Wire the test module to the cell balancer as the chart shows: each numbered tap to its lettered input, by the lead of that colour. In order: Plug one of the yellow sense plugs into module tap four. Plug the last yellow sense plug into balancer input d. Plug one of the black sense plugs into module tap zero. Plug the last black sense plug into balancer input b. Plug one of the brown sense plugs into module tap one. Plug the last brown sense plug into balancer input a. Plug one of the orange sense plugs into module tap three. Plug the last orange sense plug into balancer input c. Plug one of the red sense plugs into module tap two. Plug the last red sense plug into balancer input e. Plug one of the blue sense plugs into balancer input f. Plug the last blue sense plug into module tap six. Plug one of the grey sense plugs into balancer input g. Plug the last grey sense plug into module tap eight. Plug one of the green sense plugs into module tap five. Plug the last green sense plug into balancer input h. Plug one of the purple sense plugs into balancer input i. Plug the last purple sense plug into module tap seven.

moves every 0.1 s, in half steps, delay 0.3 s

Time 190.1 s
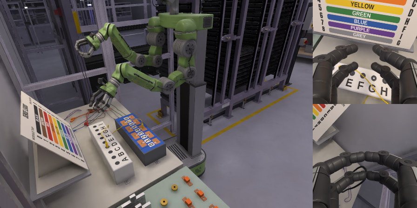C529 R376563527427542445435431533000t518495631i518505632m482509631r482495632e457595595 L416617450445558440426500567024t518520646i518480647m482480647r482520647e507620524

R552566442508476504500 L722546385512448492500
R547558448508480504500 L728554411512448492500
R536552461507484503500 L730560436513450494500
R526548477504486502500 L731570457515450494500
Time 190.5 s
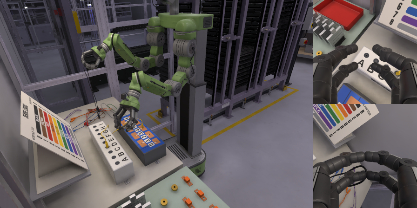C529 R387578512436543437433427518000t518495631i518505632m482509631r482495632e463604595 L457626418471565429408501538024t518520646i518480647m482480647r482520647e516621516

R513546501503490501500 L730578482517450496500
R499548527503494501500 L725584503518452497500
R486556561503498498500e507540541 L716594528520452498500
R475564590503500498500e504530527 L707600549522454500500e539504532
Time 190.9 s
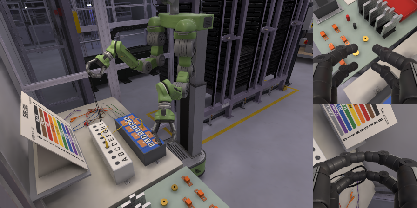C529 R394589504442545432434425507000t518495631i518505632m482509631r482495632e467609595 L505639404498573431400501505024t518520646i518480647m482480647r482520647e528624514

R464570617507500495500e513542564 L691608572521454502500
R457572634508500494500e517532571 L676610590521456505500
R455576646512502492500e515526565 L656620606522458507500
R451568648516502491500 L637620617523460509500
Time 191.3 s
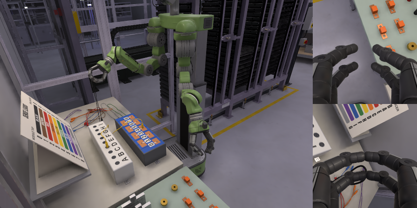C529 R391601518444548433433426504000t518495631i518505632m482509631r482495632e469617603 L550658411517582445404502473024t518520646i518480647m482480647r482520647e537628519

R452570645519502489500 L611624625524462510500
R452578642523502487500 L589626633525462515500
R453586637524504486500 L564624635522464519500
R458592629526504485500 L543620636521466520500
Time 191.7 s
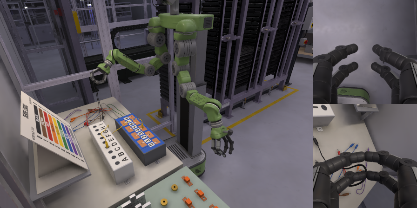C529 R382617547446557437429430498000t518495631i518505632m482509631r482495632e472622617 L581683433524590465415502447024t518520646i518480647m482480647r482520647e542631527

R462600618529504482500 L519612633522470521500
R466606606532504480500 L501604628521474524500
R469612589534504479500 L486588607518478522500
R475616573536504478500 L479572585512482518500e492504513
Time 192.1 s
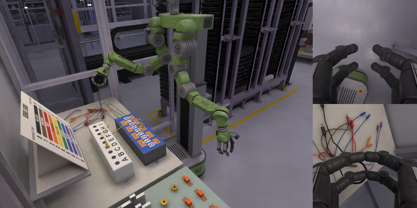C529 R372639578453573451421440487000t518495631i518505632m482509631r482495632e470623624 L594711464516598487432501427024t518520646i518480647m482480647r482520647e542636535

R481612554538504478500 L481548557509488513500
R489604537538504478500 L486532536507494510500
R495586521535504481500 L494514516
R498568511530504484500
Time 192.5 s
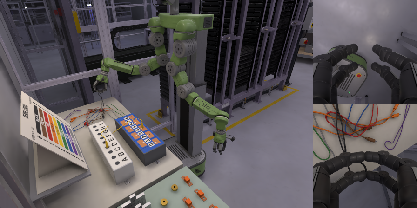C529 R367660593464588468413456477000t518495631i518505632m482509631r482495632e465624624 L590725482503600497441500419024t518520646i518480647m482480647r482520647e541637538

R498546504524504489500 L501500502500500500500
R499528503516502491500
hold
R503502501503500501500
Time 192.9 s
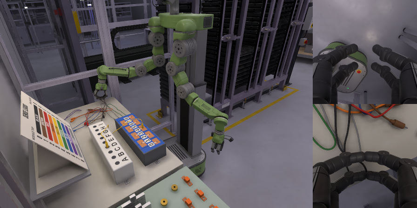C529 R366678598476597490408474471000t518495631i518505632m482509631r482495632e457623621 L589728485501600499443500418024t518520646i518480647m482480647r482520647e540637538

hold
hold
hold
hold
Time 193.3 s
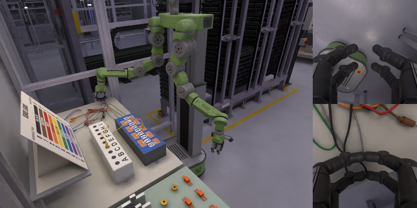C529 R366680598478598495407478470000t518495631i518505632m482509631r482495632e454622619 L589728485500600499443500418024t518520646i518480647m482480647r482520647e540637538

R498500501 L500500500
hold
hold
R501498502500500500500
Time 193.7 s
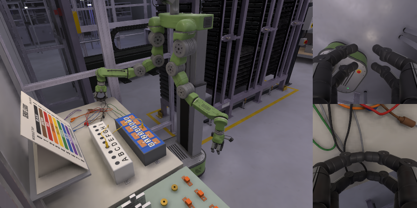C529 R366680598478597495407478470000t518495631i518505632m482509631r482495632e454623619 L589728485501600499443500418024t518520646i518480647m482480647r482520647e540637538

hold
hold
hold
Rt500506496i500489494
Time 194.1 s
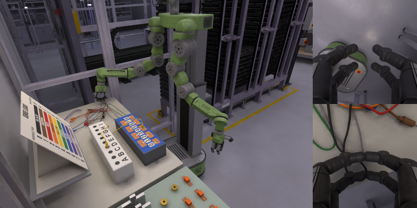C529 R366680598478598496407478470000t518495631i518505632m482509631r482495632e454623619 L589728485500600499443500418024t518520646i518480647m482480647r482520647e540637538

Rt500498504i500497502m500498503r500502502
Rt500479515i500521516m500520516r500478516
Rt500452518i500545518m500543518r500454518
Rt500445511i500559511m500557511r500444512
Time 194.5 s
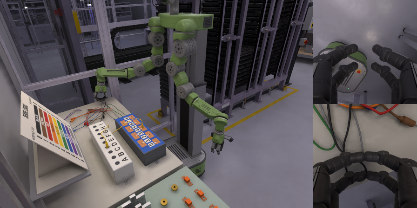C529 R366680598478598496407478470000t518494631i518505632m482509631r482495632e454622619 L589728485500600499443500418024t518520646i518480647m482480647r482520647e540637538

Rt500458501i500547500r500455501
Rt500479497m500523497r500473496
Rt500488497i500513496m500512497r500485496
hold
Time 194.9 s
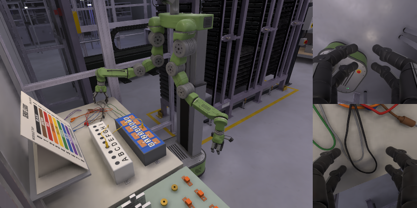C529 R366680598478598496407478470095t518443650i518554651m482556650r482448651e454622619 L589728485500600499443500418024t518520646i518480647m482480647r482520647e540637538

Rt500496499i500504499r500496499
hold
R503494501t500510500i500495500m500496500r500504500
R502482499t500513500i500488500m500490500r500510500
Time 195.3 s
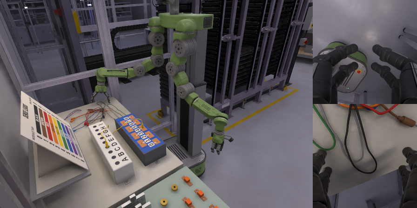C529 R366680598478598496407478470126t518426647i518573646m482573647r482427647e454622619 L589728485500600499443500418024t518520646i518480647m482480647r482520647e540637538

R502464496t500511500i500488500m500489500r500511500
R504438492t500508499i500489499m500490499r500510499e495488496
R504414492t500506500i500488500m500490499r500510499
R499394496t500505500i500488500m500490500r500511500
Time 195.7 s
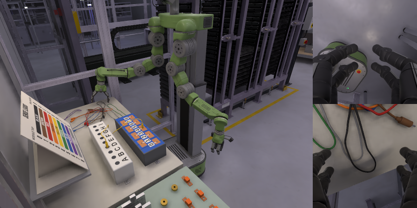C529 R366678597478598495407478470112t518437647i518565647m482566647r482434647e454622619 L589728485500600499443500418024t518520646i518480647m482480647r482520647e540637538

R492384503t500505500i500487500m500488500r500512500 L500500500
R486382512t500506500i500488500m500488500r500512500
R486384515t500507500i500488500m500489500r500512500
R495394506t500508500i500488500m500488500r500512500
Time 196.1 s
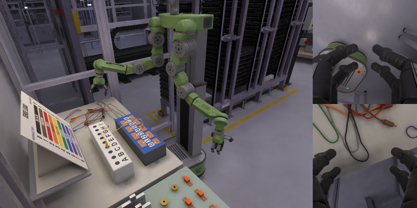C529 R365657596478597495407477470088t518445647i518549646m482552647r482449647e452615618 L589728485500600499443500418024t518520646i518480647m482480647r482520647e540638538

R507416500t500509500i500488500m500488500r500512500
R514444500t500509500i500488500m500488500r500512500
R515470504t500509500i500488500m500488500r500512500
Rt500511500i500488500m500488500r500512500
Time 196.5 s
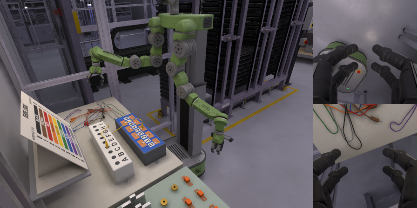C529 R364637598478597495407478470067t518453647i518536646m482539647r482461647e447605618 L588728485501600499443500418024t518520646i518480647m482480647r482520647e540638538

Rt500512500i500489500m500488500r500512500
Rt500512500i500495500m500489500r500507500
Rt500512500i500495500m500494500r500505500
R503498501t500512500m500496500r500504500 L501500502
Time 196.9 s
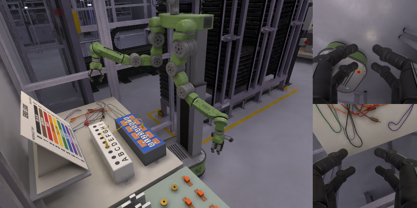C529 R366632598478597496407478470040t518466647i518522647m482525647r482476647e448601618 L589728485500600499443500418024t518520646i518480647m482480647r482520647e540638538

Rt500503499i500493498m500494498r500507498 B500500502
Rt500502500i500499500m500499500r500502500 B500500509
Rt500502500i500499500m500498500r500501500 B500500520
Rt500507498i500495498m500495498r500505498 B500500530
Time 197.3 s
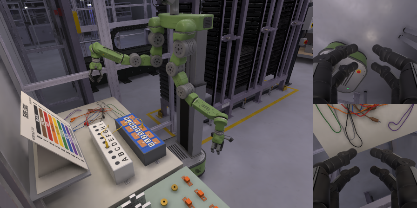C529 R366632598478598496407478470019t518481647i518516647m482517647r482483647e448601618 L588728485500600499443500418024t518520646i518480647m482480647r482520647e540638538

Rt500502500i500502500m500501500r500499500 B500500540
Rt500501501 B500500548
Rt500499501 B500499557
B500499564
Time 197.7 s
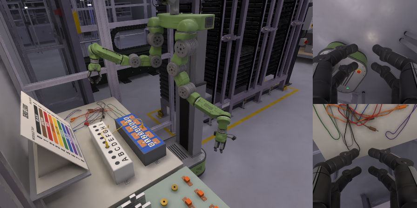C529 R366632587479598494409478464011t518485646i518512645m482512645r482487645e447601613 L595728488501600499448500415024t518520646i518480647m482480647r482520647e543638539

B501499571
B501500575
B500500579
B500500583
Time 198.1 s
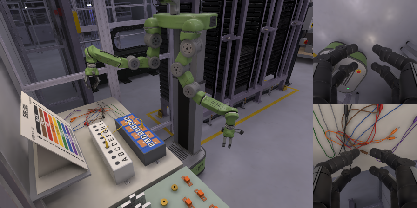C529 R370632555480598490418478447016t518484647i518516646m482515646r482484646e444601595 L615728503501600499466500406024t518520646i518480647m482480647r482520647e554638542

B500499585
B501499585
B500500583
B500500581
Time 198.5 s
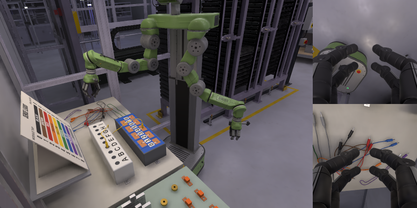C529 R382632522483598486430478432016t518484647i518516646m482515646r482484646e446601580 L631728521501600500486500401024t518520646i518480647m482480647r482520647e563638547

B500500578
B501499573
B501500567
B500500561
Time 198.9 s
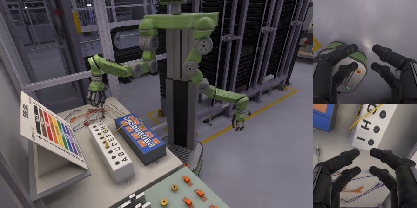C529 R403632488487598483449478417016t518484647i518516646m482515646r482484646e452601559 L646728547501600500510500400024t518520646i518480647m482480647r482520647e573638555

B500500553
B500499544
B500500535
B500500526
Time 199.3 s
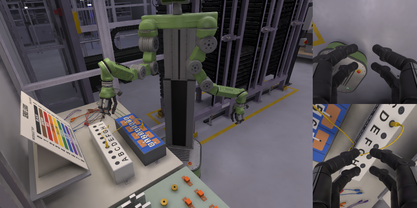C529 R425632465490598481465478409016t518484647i518516646m482515646r482484646e460601543 L653728569501600500528500404024t518520646i518480647m482480647r482520647e580638564

B500500515
hold
hold
hold
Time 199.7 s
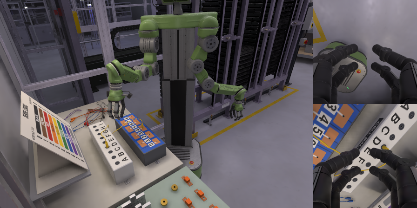C529 R438632456492598480474478406016t518484647i518516646m482515646r482484646e466601536 L654728581501600500537500407024t518520646i518480647m482480647r482520647e583638569

hold
hold
R498498504
R491500508
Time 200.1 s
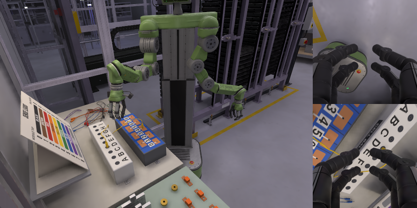C529 R438632455492598479474478406016t518484647i518516646m482515646r482484646e466601535 L654728581501600500538500407024t518520646i518480647m482480647r482520647e583638570

R474504533499502496500
R455510558499508491500
R443520573496516483500
R442528574492524474500
R444534570490530468500e472526548 Le500498500
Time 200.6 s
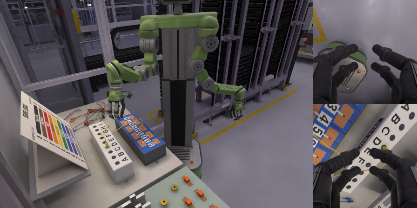C529 R436632458493598479474478406016t518484647i518516646m482515646r482484646e465602537 L654728581501600500538500407024t518520646i518480647m482480647r482520647e583638570

R448536565489532466500e476528546
R450540561489532466500e480526548
R453538559484532467500e485522549
R453538559483532468500e489526547 Le500500500
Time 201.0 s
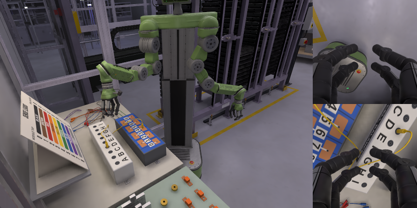C529 R425637472505596474456479413016t518484647i518516646m482515646r482484646e461605548 L654728581501600500538500407024t518520646i518480647m482480647r482520647e583638570

R454538561481532469500
R456540560481532472500
R458542558477532474500
R458542558476530475500
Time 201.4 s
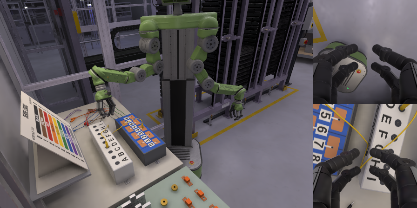C529 R415645484520590461432484428016t518484647i518516646m482515646r482484646e457611558 L654728581501600500538500407024t518520646i518480647m482480647r482520647e583638570

R459544560474530477500
R459544560472530478500
R459544560474530479500
R457546564473530482500
